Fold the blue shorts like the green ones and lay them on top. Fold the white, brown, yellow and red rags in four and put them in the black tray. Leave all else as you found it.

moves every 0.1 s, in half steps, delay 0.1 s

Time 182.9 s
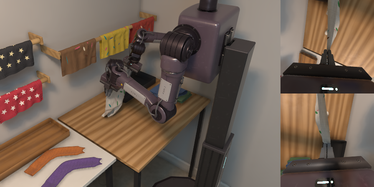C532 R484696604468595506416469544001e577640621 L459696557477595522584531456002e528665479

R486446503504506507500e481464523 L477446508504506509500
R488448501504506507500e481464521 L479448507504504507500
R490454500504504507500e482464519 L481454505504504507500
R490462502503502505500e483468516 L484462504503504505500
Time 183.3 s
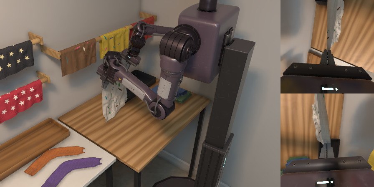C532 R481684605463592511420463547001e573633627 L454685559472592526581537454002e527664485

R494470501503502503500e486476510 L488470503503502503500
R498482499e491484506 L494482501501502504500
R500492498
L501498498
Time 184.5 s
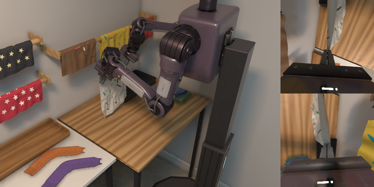C532 R479679606462591513421460547001e571627629 L452680560470591528578540453002e527664488

hold
hold
hold
hold
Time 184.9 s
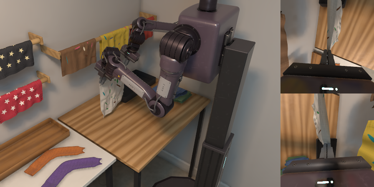C532 R479679606462591513421460547001e571627629 L452680560470591528578540453002e527664488

hold
hold
hold
hold
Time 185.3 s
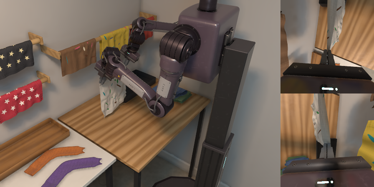C532 R479679606462591513421460547001e571627629 L452680560470591528578540453002e527664488

hold
hold
hold
hold
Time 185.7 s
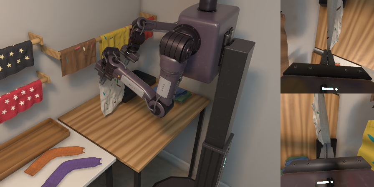C532 R479679606462591513421460547001e571627629 L452680560470591528578540453002e527664488

hold
hold
hold
hold
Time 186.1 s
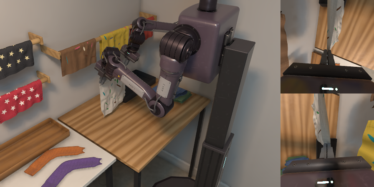C532 R479679606462591513421460547001e571627629 L452680560470591528578540453002e527664488

hold
hold
hold
hold
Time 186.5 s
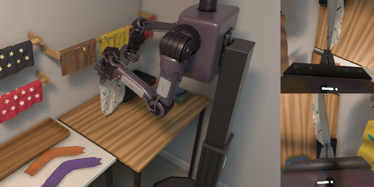C532 R479679606462591513421460547001e571627629 L452680560470591528578540453002e527664488

hold
hold
hold
hold
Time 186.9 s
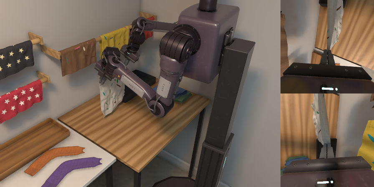C532 R479679606462591513421460547001e571627629 L452680560470591528578540453002e527664488

hold
hold
hold
hold
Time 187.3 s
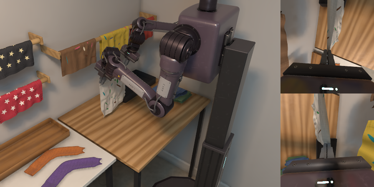C532 R479679606462591513421460547001e571627629 L452680560470591528578540453002e527664488

hold
hold
hold
hold
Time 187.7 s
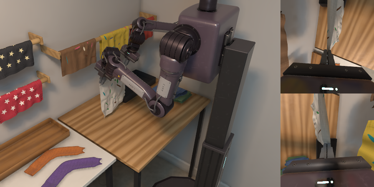C532 R479679606462591513421460547001e571627629 L452680560470591528578540453002e527664488

hold
R501510498e499494504 L501510498
R501524496e500490506 L503524497500500498500
R504536491500502498500e500498500 L507536494497500497500
R507544488497502497500 L508540492497500497500
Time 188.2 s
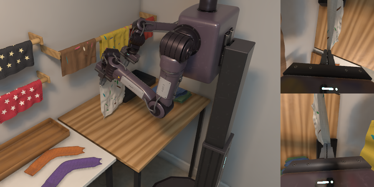C532 R479682605462591513421460547001e571626630 L452682560471591528579540453002e526664487

R515542484497500497500 L516540488499500496500
R522534482497500497500 L523536484499500496500
R532528478497500497500 L532528480499500496500
R541526473 L539526474497500495500
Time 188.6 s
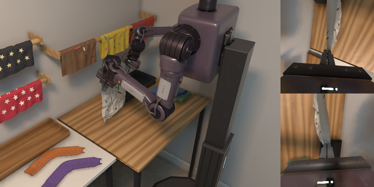C532 R482691603465593511420464548001e573629629 L455691558473593526580536452002e527664481

R544524470499500496500 L544526469497500495500
R546524470499500494500 L546526468497500497500
R542526471497500495500 L542526471497500497500
R538528472497500497500 L538528472497500495500
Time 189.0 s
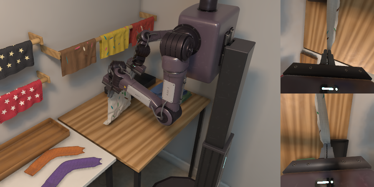C532 R491697597468594510419467549001e577632629 L464697552476594524581533452002e534665475

R537532474497500497500 L537532474497502495500
R535532477497500495500 L535532477499502494500
R535532477497500495500 L535532477499500494500
R534534477497500495500 L534534477497500495500
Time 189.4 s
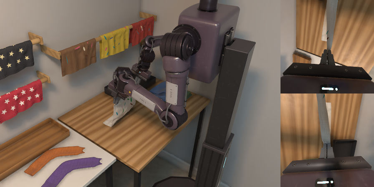C532 R499704591471595507418471550001e582634628 L472704546481596522582528450002e539665468

R534536477497500495500 L534536477497500495500
R534534479497500495500 L534536477497500495500
R532534480499500494500 L532536480497500495500
R532536478497500495500 L532536478497500495500
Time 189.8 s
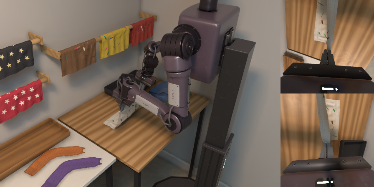C532 R506712587475597505417476550001e585637627 L479712541484597520583524450002e541663461

R532536478497500497500 L534536477497500495500
R534536479497500497500 L534536477497500495500
R534536477497500495500 L534536479497500495500
R534536477497500495500 L534536479497500495500
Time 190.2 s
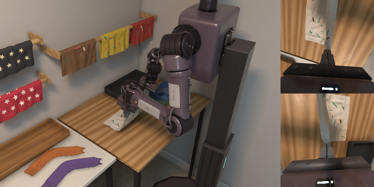C532 R513721582478598503416480551001e589639625 L486720537488598517584519449002e542662454

R534536479497500495500 L532536478497500495500
R534536479496500493500 L532536478496500493500
R534536477496500493500 L534536479496500493500
R534536477496500493500 L534536479497500495500
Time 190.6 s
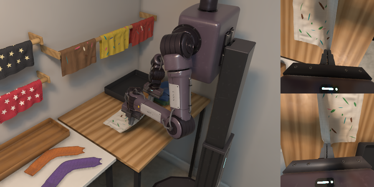C532 R520729577483599500415486551001e591642623 L493729532493599514585513449002e542660449

R532536480497500495500 L534536477497500495500
R532536480497500495500 L532536478496500493500
R530538480496500493500 L530538480496500493500
R528538481496500493500 L529538483496500493500e509500502
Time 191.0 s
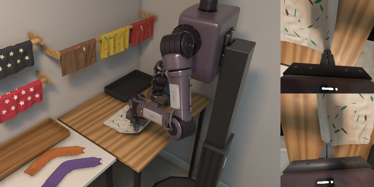C532 R527737573488599497415491552001e593644621 L500737527498599511586508449002e542659446

R525536485496500493500 L525536484496500493500
R520532489497500495500 L521532486496500493500
R514524490497500497500 L517524492
R513516493497500497500 L511516495497500497500
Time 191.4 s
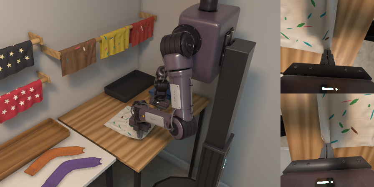C532 R532746569493600494415497552001e593646619 L506745524503600508586501449002e543659446

R507508496 L505508497
hold
hold
R505498497500500500513 L505500495500500500512
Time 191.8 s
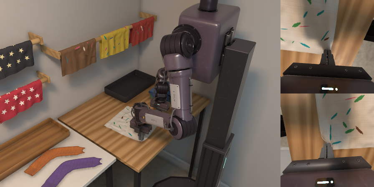C532 R534748568495600493414499552001e593647618 L507748524505600507586499449002e543659447

R509498494500500500520 L509500494500500500519
R511498493 L511498493
R509498496500500500527 L509496494502500501527
R509498496 L509496496
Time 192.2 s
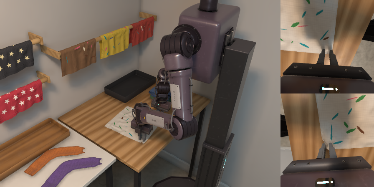C532 R536748567495600493414500552019e594647618 L508748522505600507586500449022e543659446

R507496496 L509496496
R505492497 L505492497
R503484497 L503486497
R501470498 L501472498
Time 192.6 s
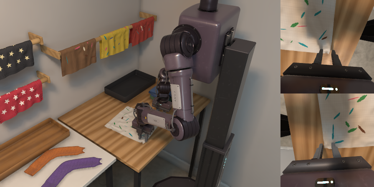C532 R537746567495600493414500552028e594647618 L510746522504600508586500449029e544658444

R502456500 L501456498
R502444500 L502442500
R502436500 L502436501
R500442500 L502444500
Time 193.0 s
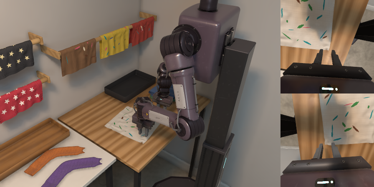C532 R537736567495600492414500552028e596645620 L510736522504600508586501449029e549657444

R500454500 L501456498
R502474500 L500474498
R501492498
hold
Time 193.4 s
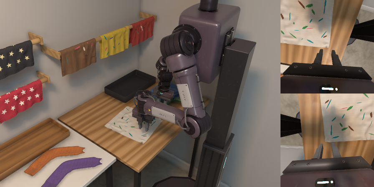C532 R537728567495600493414500552028e596644622 L510728522504600508586500449029e556656447

L502500500
hold
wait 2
R501500498
hold
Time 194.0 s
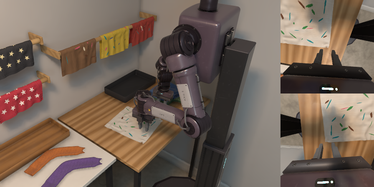C532 R537728567495600493414500552028e596644621 L510728522504600508586500449029e556656447

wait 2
R491502506 L491502504
R481506515500500500497 L477506514500502500497
R467510525 L462512522
R458516529 L453516526
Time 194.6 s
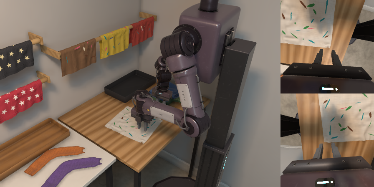C532 R535729568495600493414500552028e594644621 L507729523504600508586500448029e555658450

R456520530500502500500 L453520528498500500500
R460522529 L455524528498502500496
R461524526 L459526525
R463528526 L460526522
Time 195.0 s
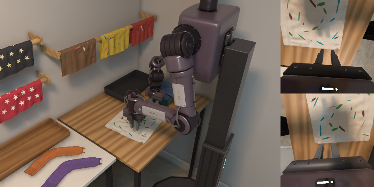C532 R525733575496600492415500553025e589644620 L497733530505600507585499447024e548662459

R463532524 L462532522
R466536523 L464536521
R470536520 L470536520
R475534515 L475534516
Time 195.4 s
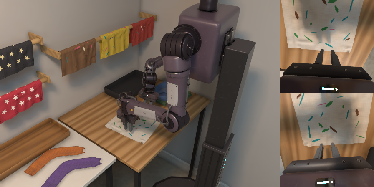C532 R517741581496600492415500553025e583645618 L488741535505600507585499447024e538664465

R482526511 L484526510
R489518507 L489518505
hold
L500500500
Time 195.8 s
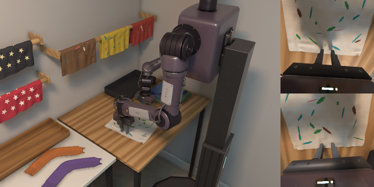C532 R512747584496600492415500553025e579646616 L483747538505600507585499447024e531665467

hold
hold
hold
hold
R502504500 L502502500
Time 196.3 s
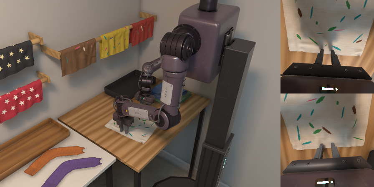C532 R512747584495600493415500553025e579646616 L483747538505600507585500447024e531665467

R502508501 L502508500
R502508501 L500510498
R500504502 L500508500
R500502502 L502508500
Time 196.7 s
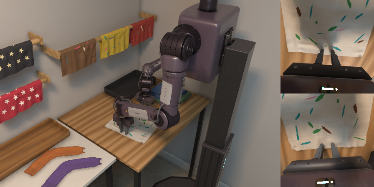C532 R512749585495600493415500553025e579647615 L483749538505600507585500447024e530665467

L501506498
R502502500 L500506498
hold
R502502500
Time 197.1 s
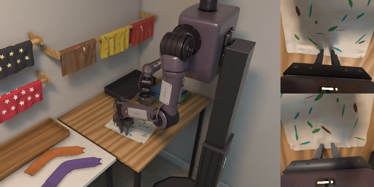C532 R512750585495600493415500553025e579647615 L483750538505600507585500447024e529665468

R500502500 L501504498
R500502498500500500493 L501504498500500500496
R501504498 L501506498
R502504500 L501506498500500500496
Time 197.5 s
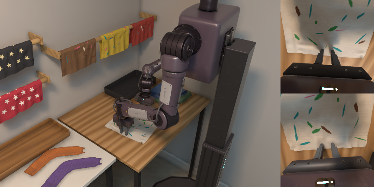C532 R512750585495600492415500552025e579647615 L483750538504600507585500447024e529665468

R502504500500500500504
hold
hold
R502504500500500500497 L503506497500500498496
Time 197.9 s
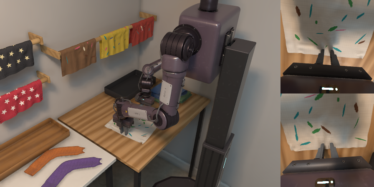C532 R512750585495600492415500552019e579647615 L483750538504600507585500447020e529664468

hold
L503504497
hold
hold
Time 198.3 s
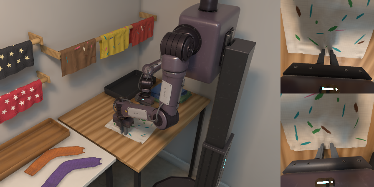C532 R512750585495600492415500552017e579647615 L483750539505600507585500447016e529665468

hold
R502504500500500500496 L503504497500500500496
hold
hold
